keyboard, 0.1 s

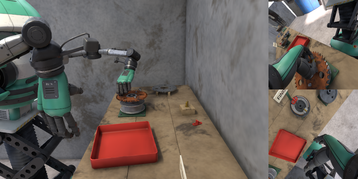R -168 203 454, 6 67 74, -6 75 -66, 96, tips 15 -12 123, 21 106 124, 4 106 125, -13 107 122, -28 104 102. L -78 338 913, 0 100 1, 48 -1 87, 2, tips 18 -34 105, 19 -58 108, 6 -43 72, -10 -40 64, -21 -39 57. Base. Camera 1249, -2 32 95, 100 7 0

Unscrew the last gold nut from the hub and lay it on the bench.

L> w1 q12 x2 thumb 0 -2 -1 index 0 2 0 middle 0 0 -1 ring 0 0 -1 little 0 -1 -2
